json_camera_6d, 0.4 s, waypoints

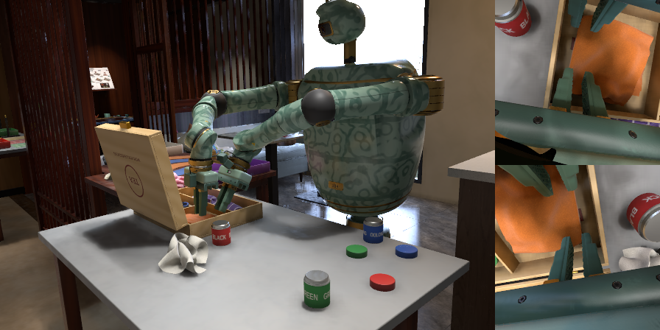R -136 131 1191, -3 98 20, 62 18 -76, 13. L -80 127 1240, -39 92 -10, -62 -17 77, 14. Base. Camera 437, -5 -98 -21
{"right": {"position": [-0.136, 0.131, 1.191], "rotation": [0.782, -0.101, 0.615, 0.622, 0.175, -0.763], "gripper": 0.013}, "left": {"position": [-0.080, 0.127, 1.240], "rotation": [-0.687, -0.359, -0.632, -0.615, -0.175, 0.769], "gripper": 0.014}, "base": [0.000, 0.000, 0.000]}

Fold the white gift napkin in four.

{"right": {"position": [-0.122, 0.099, 1.182], "rotation": [0.782, -0.115, 0.612, 0.622, 0.183, -0.761], "gripper": 0.016}, "left": {"position": [-0.061, 0.092, 1.233], "rotation": [-0.690, -0.338, -0.640, -0.619, -0.184, 0.764], "gripper": 0.017}, "base": [0.000, 0.000, 0.000]}
